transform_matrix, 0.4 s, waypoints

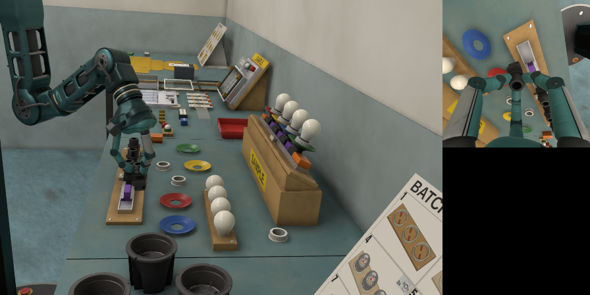R 392 -126 911, 10 2 -99, -70 71 -6, 21, tips 0 -18 151, 17 10 151, -16 9 151. Base. Camera 598 -1069 1318, -2 94 -34, 100 5 7
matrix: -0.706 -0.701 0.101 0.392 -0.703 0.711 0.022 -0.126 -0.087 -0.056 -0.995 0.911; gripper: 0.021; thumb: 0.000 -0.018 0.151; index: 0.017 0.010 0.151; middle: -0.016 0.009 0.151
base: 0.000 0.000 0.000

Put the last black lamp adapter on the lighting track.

matrix: -0.694 -0.712 0.106 0.362 -0.715 0.699 0.017 -0.150 -0.087 -0.064 -0.994 0.887; gripper: 0.006; thumb: 0.000 -0.002 0.143; index: -0.003 -0.002 0.139; middle: 0.006 -0.003 0.137
